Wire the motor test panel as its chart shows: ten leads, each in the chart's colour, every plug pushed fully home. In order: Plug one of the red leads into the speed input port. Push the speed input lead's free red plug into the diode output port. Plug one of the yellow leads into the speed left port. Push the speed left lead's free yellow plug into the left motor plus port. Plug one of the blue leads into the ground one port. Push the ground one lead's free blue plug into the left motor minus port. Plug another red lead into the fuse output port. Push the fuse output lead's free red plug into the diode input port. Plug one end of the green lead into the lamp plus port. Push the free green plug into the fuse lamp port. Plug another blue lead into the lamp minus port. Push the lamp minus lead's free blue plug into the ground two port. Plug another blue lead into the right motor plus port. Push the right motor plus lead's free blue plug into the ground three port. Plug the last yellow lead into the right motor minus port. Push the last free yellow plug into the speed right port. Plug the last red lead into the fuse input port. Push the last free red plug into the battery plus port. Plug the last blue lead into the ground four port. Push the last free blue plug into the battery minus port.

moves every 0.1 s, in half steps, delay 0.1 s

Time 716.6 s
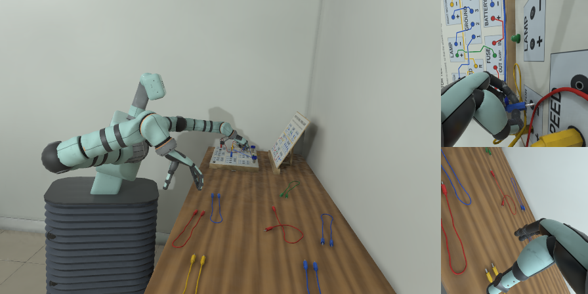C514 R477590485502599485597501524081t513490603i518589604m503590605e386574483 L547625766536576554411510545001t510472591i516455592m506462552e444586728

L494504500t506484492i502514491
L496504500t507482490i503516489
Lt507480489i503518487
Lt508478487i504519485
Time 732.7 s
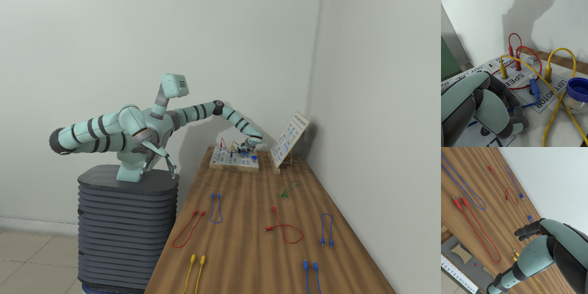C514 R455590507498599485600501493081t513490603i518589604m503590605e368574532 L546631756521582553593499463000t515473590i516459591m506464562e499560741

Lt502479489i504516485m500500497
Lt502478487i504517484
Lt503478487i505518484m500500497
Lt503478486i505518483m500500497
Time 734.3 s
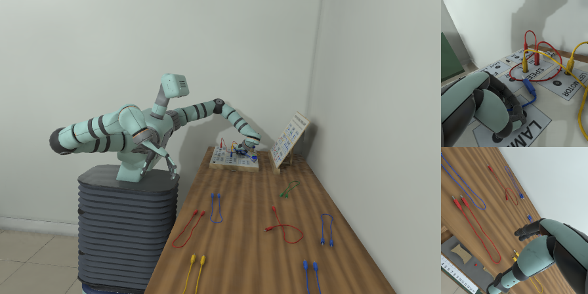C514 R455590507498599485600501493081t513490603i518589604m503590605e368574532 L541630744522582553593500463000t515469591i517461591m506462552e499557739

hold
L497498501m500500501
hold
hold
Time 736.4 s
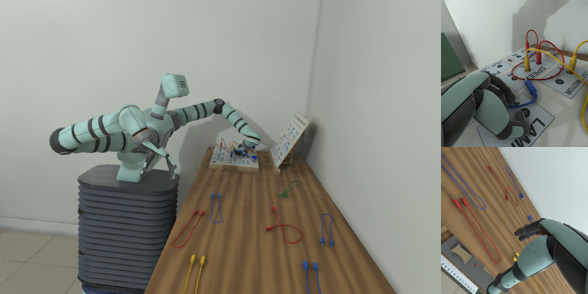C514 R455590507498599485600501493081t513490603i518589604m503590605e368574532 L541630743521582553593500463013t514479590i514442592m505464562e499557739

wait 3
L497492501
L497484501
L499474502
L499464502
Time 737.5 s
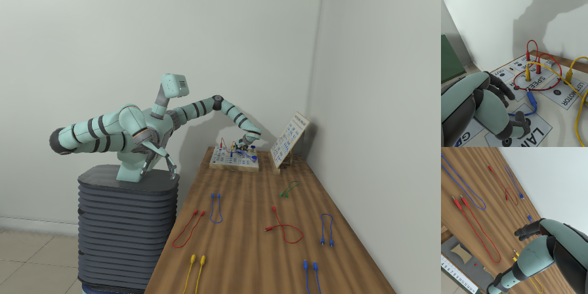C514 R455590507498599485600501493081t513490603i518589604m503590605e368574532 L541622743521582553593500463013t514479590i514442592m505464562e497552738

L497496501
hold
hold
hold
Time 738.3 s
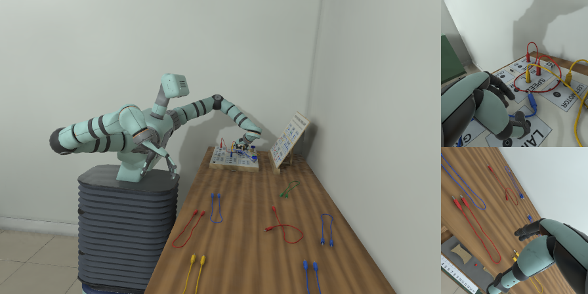C514 R455590507498599485600501493081t513490603i518589604m503590605e368574532 L541621743521582553593500463013t514479590i514442592m505464562e497551738

hold
hold
hold
hold
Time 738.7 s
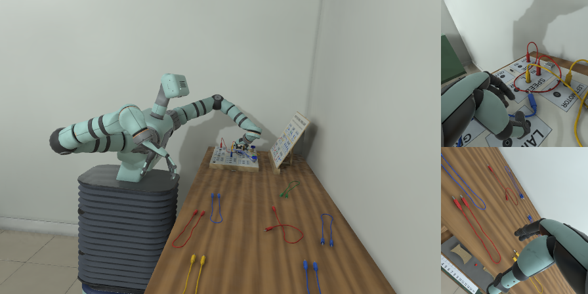C514 R455590507498599485600501493081t513490603i518589604m503590605e368574532 L541621743521582553593500463013t514479590i514442592m505464562e497551738

hold
hold
L499498504500490500500
L497498507499478502500
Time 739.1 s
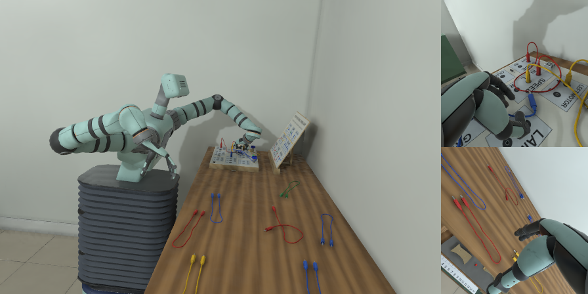C514 R455590507498599485600501493081t513490603i518589604m503590605e368574532 L541621743521582553593500463013t514479590i514442592m505464562e497551738

L498498510497466501500
L497498514496454500500
L495500518496448500500
L495500518496448499500
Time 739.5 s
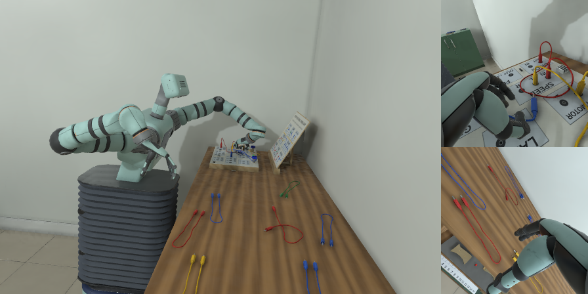C514 R455590507498599485600501493081t513490603i518589604m503590605e368574532 L540621745506583555599500489013t514479590i514442592m505464562e499555736

L495500518496446499500
L495500518496446499500
L496500516496452499500
L497498514498460499500
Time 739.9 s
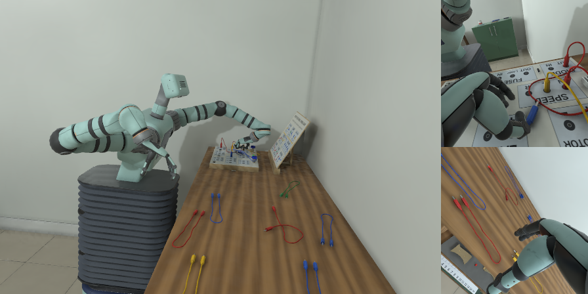C514 R455590507498599485600501493081t513490603i518589604m503590605e368574532 L539622748484585550595500530013t514479590i514442592m505464562e502561735

L496498511499472497500
L497498507499482497500
L497498503500490500500
hold
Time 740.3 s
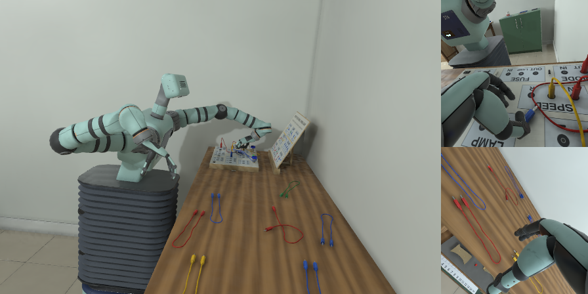C514 R455590507498599485600501493081t513490603i518589604m503590605e368574532 L539622751474586544585500552013t514479590i514442592m505464562e503565735

hold
hold
hold
hold
L493498502
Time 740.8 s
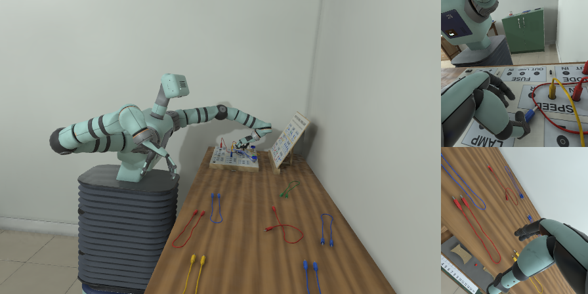C514 R455590507498599485600501493081t513490603i518589604m503590605e368574532 L539622750473586544585500553013t514479590i514442592m505464562e503565735

hold
L494496500
hold
hold
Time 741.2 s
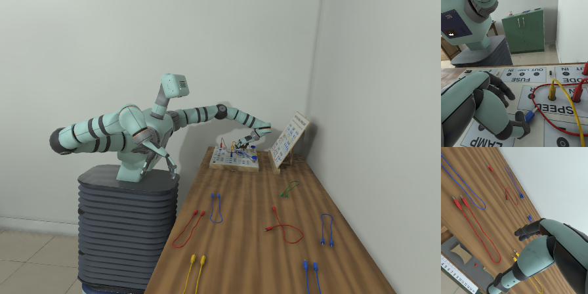C514 R455590507498599485600501493081t513490603i518589604m503590605e368574532 L538622750473586544585500553013t514479590i514442592m505464562e503565735

L499504504500492500500
L499510508500484500500
L498518512500476500500
L497526514500470500500
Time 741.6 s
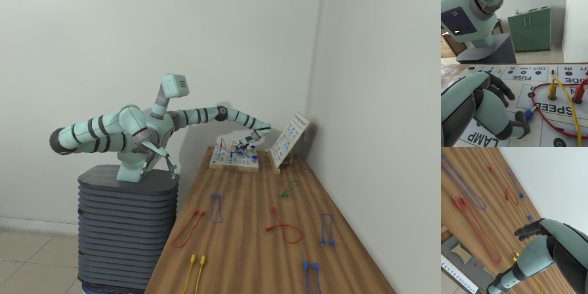C514 R455590507498599485600501493081t513490603i518589604m503590605e368574532 L538624751469586541580500560013t514479590i514442592m505464562e504567735

L498528512500476500500
L495524507499486497500
L495518502
L496512500500498500500
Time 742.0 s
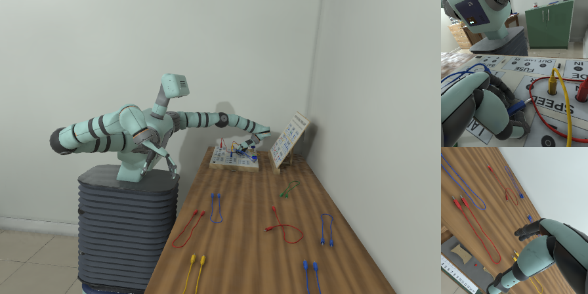C514 R455590507498599485600501493081t513490603i518589604m503590605e368574532 L538630753463586535570500572013t514479590i514442592m505464562e505576734

L496504500
hold
hold
hold
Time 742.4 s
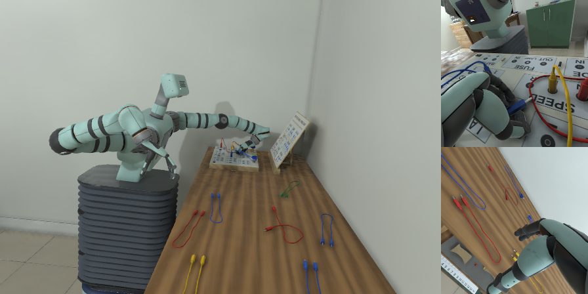C514 R455590507498599485600501493081t513490603i518589604m503590605e368574532 L538631753463586536569500572013t514479590i514443591m505464562e505578733

Li500499501
Lt500497501i500502501
Lt500495500i500504500
Li500505500
Li501505500
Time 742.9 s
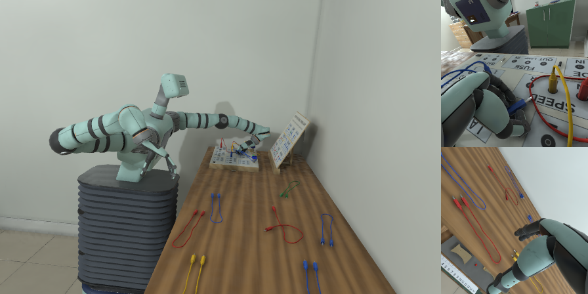C514 R455590507498599485600501493081t513490603i518589604m503590605e368574532 L538631753463586536569500572010t515477590i514445591m505464562e506578733

Li501504500
Lt499503500i500504500
Li500504500
Li500504501
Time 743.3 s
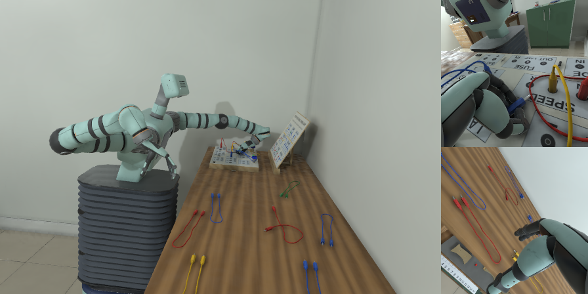C514 R455590507498599485600501493081t513490603i518589604m503590605e368574532 L538631753463586535569500572007t515476590i515450591m505464562e506578733

Li500504501
Li500504501
Li500505500
Li501505500
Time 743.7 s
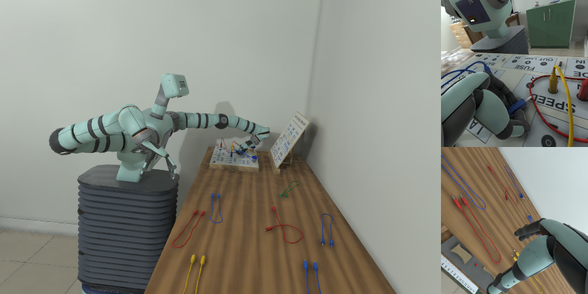C514 R455590507498599485600501493081t513490603i518589604m503590605e368574532 L538631753463586535569500572007t515478590i516454592m505464562e506578733

Lt500492498i501507496m500500499
Lt501483493i503513490m500500497
Lt502477489i504517485
Lm500500497
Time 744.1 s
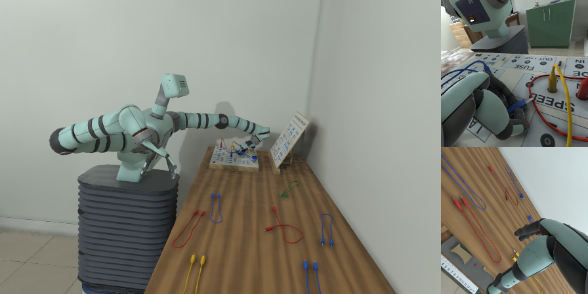C514 R455590507498599485600501493081t513490603i518589604m503590605e368574532 L538631753463586536569500572002t515475589i516456591m505464560e506578733

Lt503479489i505519485m500500497
hold
Lm500500497
L494498500500502500500
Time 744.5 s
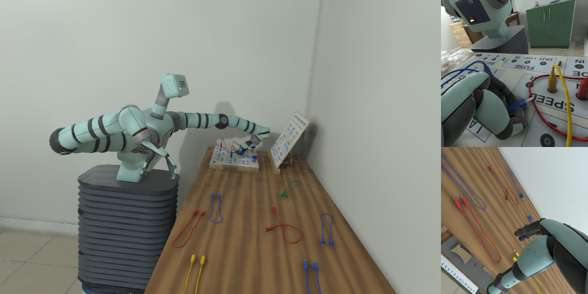C514 R455590507498599485600501493081t513490603i518589604m503590605e368574532 L538631753463586535569500572001t515473590i516456591m505463557e506578733

L494482500500510500500
L495460496500520500500t502480487i505520483m500500498
L493434491500532500500t501483490i504518486m500500498
L489420483500544500500t501488493i503514490m500500498
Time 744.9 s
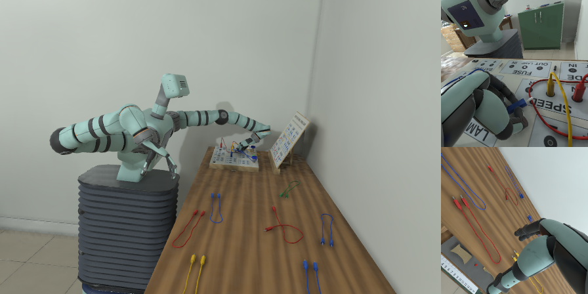C514 R455590507498599485600501493081t513490603i518589604m503590605e368574532 L538625753467586539577500564001t515473590i516456592m505463555e505572734

L490422477500550500500t501490495i503513492m500499498
L493430474500552500500t502487493i503515489
L494440470499552502500t502485492i504517487m500499499
L494446466499550502500t503483490i505519485
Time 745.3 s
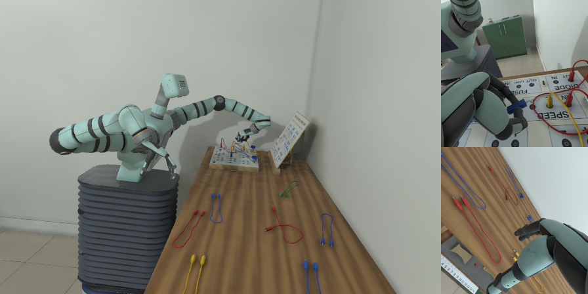C514 R455590507498599485600501493081t513490603i518589604m503590605e368574532 L538609748486586549595499530001t515473590i516455592m505463552e500552734

L495450464500550500500t503481488i505520482
L495454462497552501500t503480488i505521482
L496458460497552501500
L496460460500552500500e479466494
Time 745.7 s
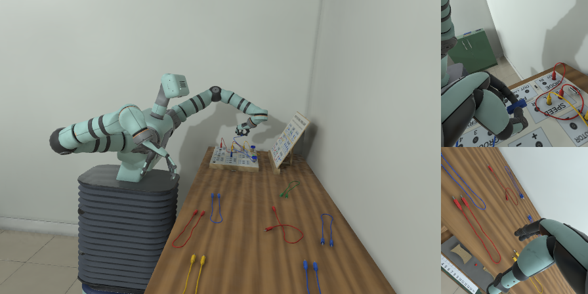C514 R455590507498599485600501493081t513490603i518589604m503590605e368574532 L538599739506586550599500489001t515473590i516456592m505462552e494539732

L497464458500552500500
L499466459500552500500
L499468457500550500500
L500472455503550499500e487484499
